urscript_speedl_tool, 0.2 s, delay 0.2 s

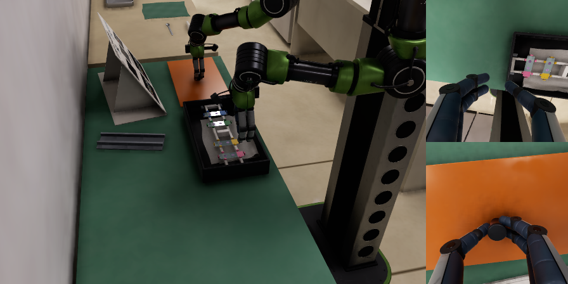R -65 833 1565, 1 100 -5, 22 -5 -97, 14, tips 0 -18 145, 12 12 146, -12 13 146. L 77 672 933, 2 99 -10, -20 10 97, 26, tips 0 22 145, 12 -21 146, -12 -21 147. Base. Camera 864, 0 60 80, 100 0 0

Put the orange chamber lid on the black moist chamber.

speedl(in_tool([0.001, 0.001, -0.021, 0.00, 0.00, 0.00]), a=5) # right
rq_move(255) # right
set_thumb([0.000, 0.031, -0.025]) # right
set_index([0.000, -0.025, -0.015]) # right
set_middle([0.000, -0.025, -0.015]) # right
speedl(in_tool([0.000, 0.000, 0.000, 0.00, 0.00, 0.00]), a=5) # left
rq_move(202) # left
set_thumb([0.000, 0.000, 0.000]) # left
set_index([0.000, 0.000, 0.000]) # left
set_middle([0.000, 0.000, 0.000]) # left
set_base([0.000, 0.000, 0.00])
